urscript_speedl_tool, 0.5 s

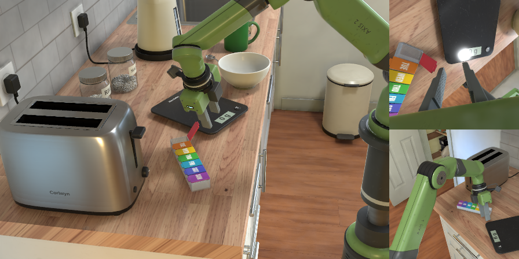R 10 604 1018, 19 92 34, 44 -39 81, 37. Camera 663, -3 53 85, 100 5 0

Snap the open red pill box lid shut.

speedl(in_tool([0.056, -0.040, -0.050, 0.00, 0.00, 0.00]), a=5)
rq_move(164)
